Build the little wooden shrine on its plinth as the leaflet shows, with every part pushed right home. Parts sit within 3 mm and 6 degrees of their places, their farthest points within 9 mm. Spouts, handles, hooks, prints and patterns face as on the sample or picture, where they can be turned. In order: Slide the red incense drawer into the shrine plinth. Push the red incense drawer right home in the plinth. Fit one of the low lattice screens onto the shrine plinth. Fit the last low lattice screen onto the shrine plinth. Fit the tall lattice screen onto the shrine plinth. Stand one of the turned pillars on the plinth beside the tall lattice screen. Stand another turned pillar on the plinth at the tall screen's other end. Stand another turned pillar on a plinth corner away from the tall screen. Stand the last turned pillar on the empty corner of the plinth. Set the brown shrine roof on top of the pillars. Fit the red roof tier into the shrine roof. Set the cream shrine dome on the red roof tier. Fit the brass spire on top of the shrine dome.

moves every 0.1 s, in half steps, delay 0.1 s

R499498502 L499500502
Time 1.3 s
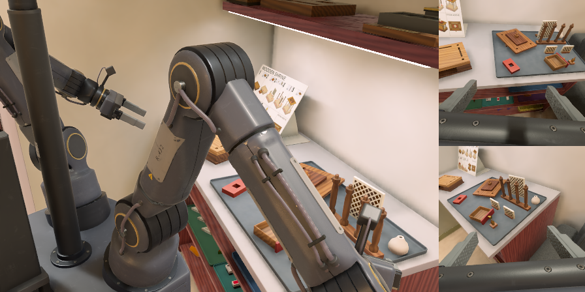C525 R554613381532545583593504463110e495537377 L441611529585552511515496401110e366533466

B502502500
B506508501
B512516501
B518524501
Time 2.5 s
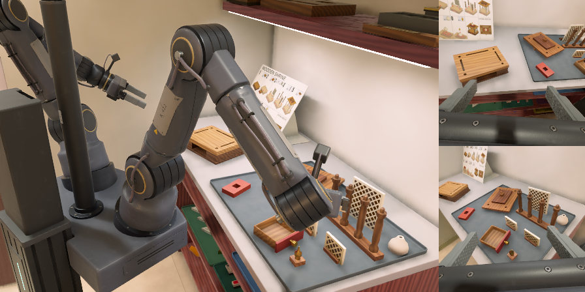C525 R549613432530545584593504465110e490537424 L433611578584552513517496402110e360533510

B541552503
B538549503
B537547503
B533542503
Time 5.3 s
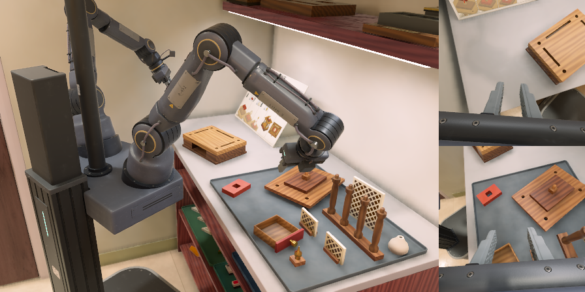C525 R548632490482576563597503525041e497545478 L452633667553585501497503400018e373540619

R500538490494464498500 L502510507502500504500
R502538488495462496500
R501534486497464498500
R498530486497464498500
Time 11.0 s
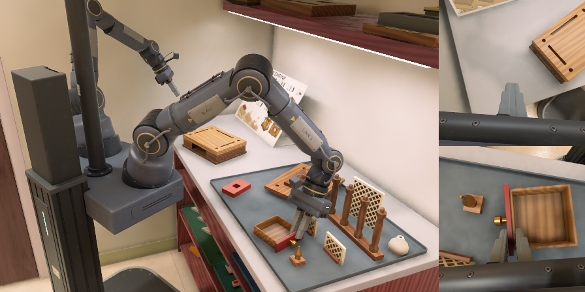C525 R552674469467591475439500579011e517564480 L453635668550587502496504400000e376541622

hold
R497498500
R497492500
R497482500
R497470500
R498464499
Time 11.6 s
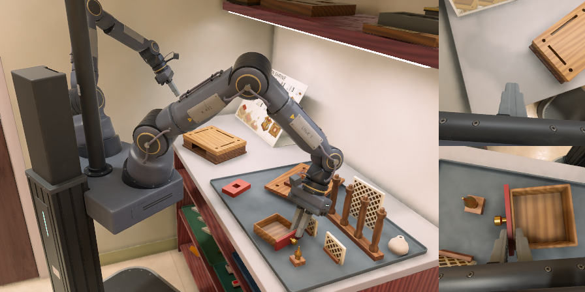C525 R552672469467591475439500579011e517562480 L453635668550587502496504400000e376541622

R500468500
R500478500
R497488500
hold
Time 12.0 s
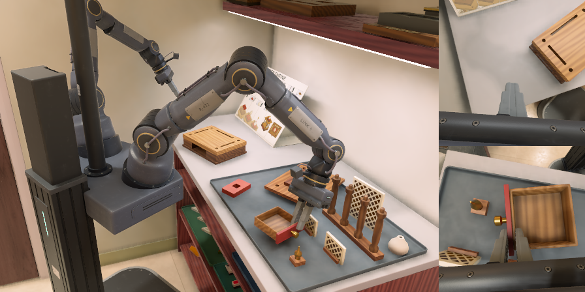C525 R552666470468591475439500579011e514559480 L453635668550587502496504400000e376541622

hold
R498498499
R498496499
R498488503500502500500
R495476509
R493472522499506502500
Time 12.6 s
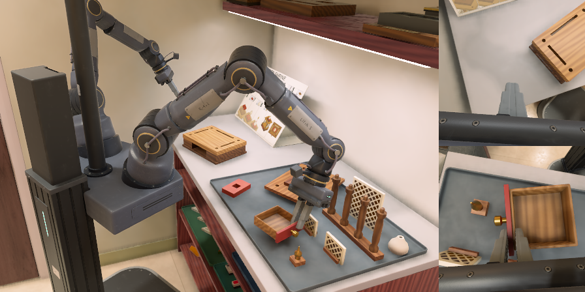C525 R552665470467591475440500580011e514558481 L453635668550587502496504400000e376541622

R489474537499512502500
R483480560498520503500
R476486581498526503500
R467492596499532504500
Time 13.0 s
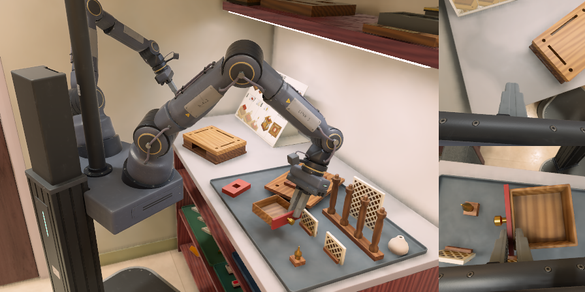C525 R550660478464591477447501585011e512556483 L453635668550587502496504400000e376541622

R463496601499534504500
R462498603499536504500
R459498603500536503500e505498517
R456498600500536503500
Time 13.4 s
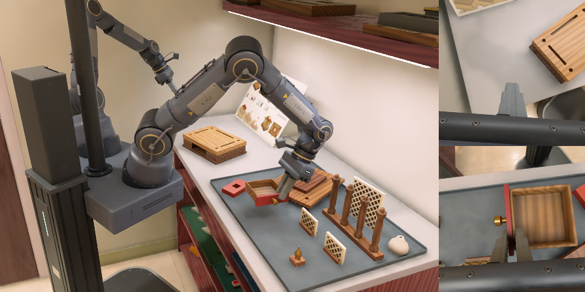C525 R543659500457589486470501595011e513554489 L453635668550587502496504400000e376541622

R453496601500538503500
R451496597502538504500
R451494594502536501500
R445494594502536501500
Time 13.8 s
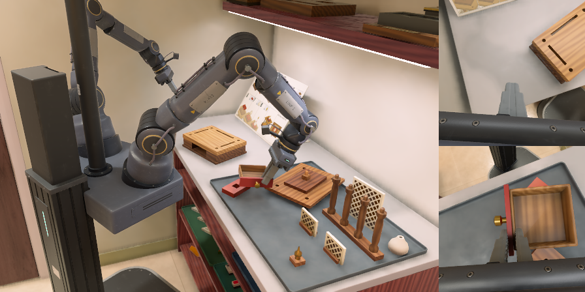C525 R533659522453588498497501600011e513553493 L453635668550586502496504400000e376541622

R442494592502536501500
R439492587502536501500
R435492584501536498500
R431490583501534498500
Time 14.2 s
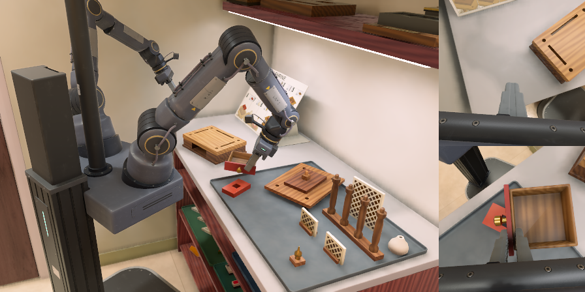C525 R521658542454588511524500597011e510549498 L453635668550587502496504400000e376541622

R428488581500532500500e483484512
R426488574500532500500
R420490572501532498500
R418488565500528497500
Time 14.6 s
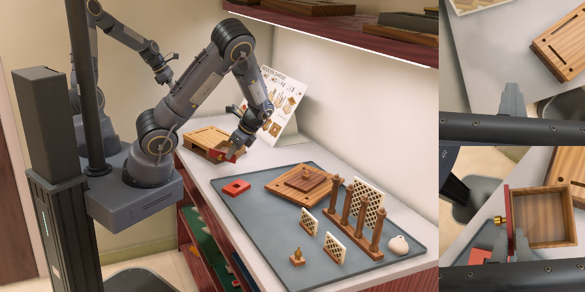C525 R505656560459588522548501588011e506545501 L453635668550587502496504400000e376541622

R414486559500526497500
R410486556500524497500
R412488550500522497500
R418492539498518499500
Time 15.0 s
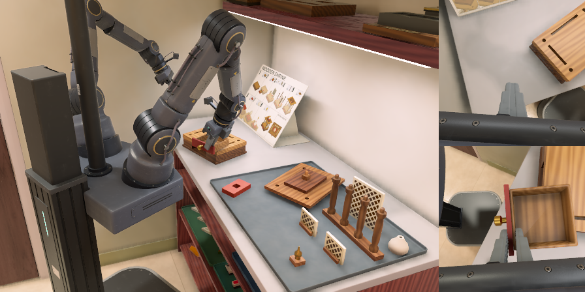C525 R486654574466589529565500576011e500541507 L453635668550586502496504400000e376541622

R424498531498516499500
R434508524497512498500
R448518517498508499500
R457528512498506499500
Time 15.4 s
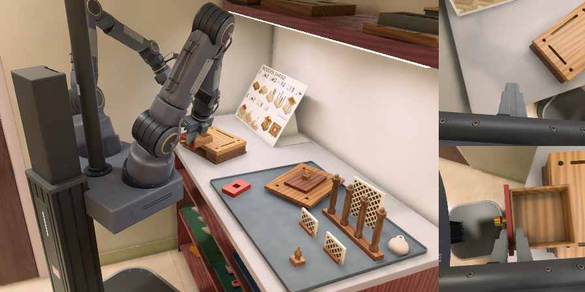C525 R470654582471591531573500568011e493538517 L453635668550586502496504400000e376541622

R467536507500504497500
R475548503
R484554500500502500500
R492546501
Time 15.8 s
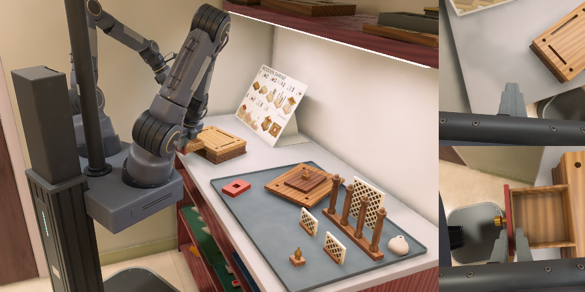C525 R462662584473591531576500566011e492540530 L452635668550586502496504400000e376541622

R496534499
R498516499
R500504497
hold
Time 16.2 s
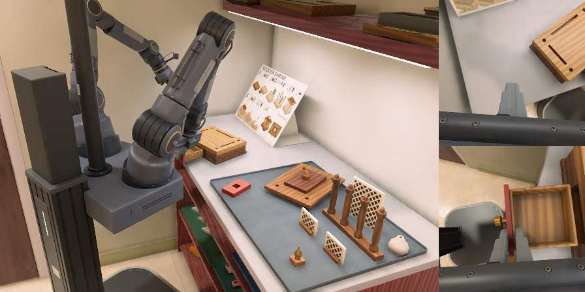C525 R461670584473591531576500565011e495546539 L453635668550586502496504400000e376541622

hold
hold
hold
R501498498
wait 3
L505494494501502498500
